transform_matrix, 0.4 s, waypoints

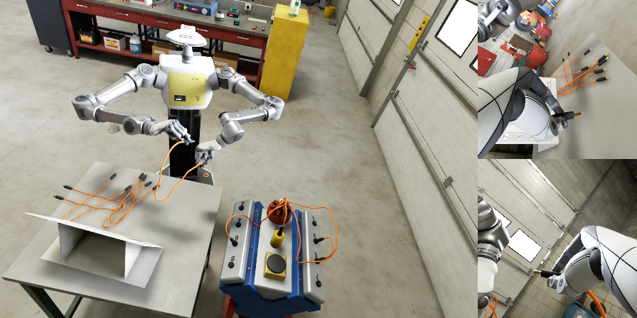R 719 -52 456, 46 74 -49, 20 45 87, 0, tips 17 40 134, 17 60 135, 7 48 68, -12 47 60. L 672 22 268, 26 -19 -95, 20 97 -14, 0, tips 17 -40 133, 18 -61 135, 7 -49 67, -11 -47 60. Base. Camera 1633 -134 1200, -71 25 -66, 21 97 14
right matrix: -0.865 0.202 0.460 0.719 0.499 0.449 0.741 -0.052 -0.057 0.870 -0.490 0.456; gripper: 0.000; thumb: 0.017 0.040 0.134; index: 0.017 0.060 0.135; middle: 0.007 0.048 0.068; ring: -0.012 0.047 0.060
left matrix: -0.944 0.198 0.264 0.672 0.150 0.970 -0.190 0.022 -0.294 -0.139 -0.946 0.268; gripper: 0.000; thumb: 0.017 -0.040 0.133; index: 0.018 -0.061 0.135; middle: 0.007 -0.049 0.067; ring: -0.011 -0.047 0.060
base: 0.000 0.000 0.000

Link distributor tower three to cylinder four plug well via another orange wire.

right matrix: -0.762 0.199 0.616 0.714 0.595 0.590 0.545 -0.054 -0.255 0.782 -0.569 0.421; thumb: 0.022 0.074 0.117; index: 0.024 0.029 0.117
left matrix: -0.933 0.241 0.267 0.667 0.169 0.949 -0.266 0.101 -0.317 -0.203 -0.926 0.298; thumb: 0.019 -0.070 0.119; index: 0.023 -0.030 0.118
